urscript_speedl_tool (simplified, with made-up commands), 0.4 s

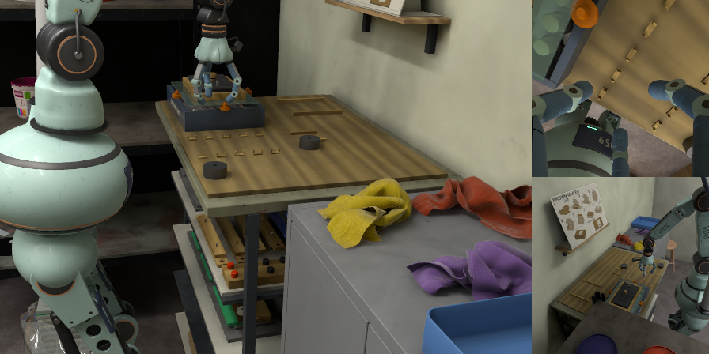R -120 369 1470, -1 100 0, 37 1 -93, 64, tips 0 -40 147, 35 20 146, -35 20 147. Base. Camera 495, 1 37 93, 100 -3 0

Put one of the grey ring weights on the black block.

speedl(in_tool([-0.066, 0.229, 0.048, 0.00, 0.01, 0.00]), a=5)
rq_move(140)
set_thumb([0.000, 0.000, 0.000])
set_index([0.000, 0.000, 0.000])
set_middle([0.000, 0.000, 0.000])
set_base([0.000, 0.000, 0.000])
